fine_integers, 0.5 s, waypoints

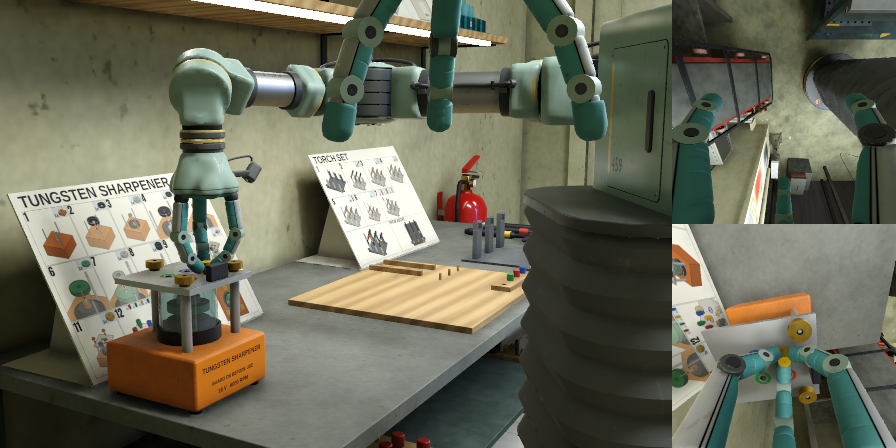R 607 -186 180, 0 1 -100, -35 94 0, 10, tips 0 -13 147, 12 7 146, -11 6 147. L 346 359 386, 0 0 -100, 0 -100 0, 142, tips 0 82 147, 71 -41 147, -71 -41 147. Base. Camera 411 849 397, 2 -99 -16, -100 -2 0
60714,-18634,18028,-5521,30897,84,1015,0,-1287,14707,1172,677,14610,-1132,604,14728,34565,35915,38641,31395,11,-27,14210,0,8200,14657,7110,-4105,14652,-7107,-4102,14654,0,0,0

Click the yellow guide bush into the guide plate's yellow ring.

60729,-18616,18005,-5525,30894,65,2003,0,-1679,14728,1627,933,14649,-1518,876,14762,34572,35920,38640,31397,12,-14,14210,0,8202,14656,7110,-4105,14652,-7110,-4104,14652,10,5,0
